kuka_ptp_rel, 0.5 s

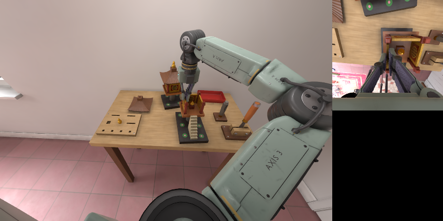R joints 41 113 -80 94 -66 98 35, 717 93 194, 0 0 -100, 38 -93 0, 5. Torso joints 612. Base. Camera 234 27 547, 69 24 -68, 33 -94 0

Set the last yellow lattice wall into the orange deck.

PTP_REL {A1 0.14, A2 -0.51, A3 -0.53, A4 0.72, A5 -0.49, A6 -0.70, A7 0.25}
GRIP(2.3)
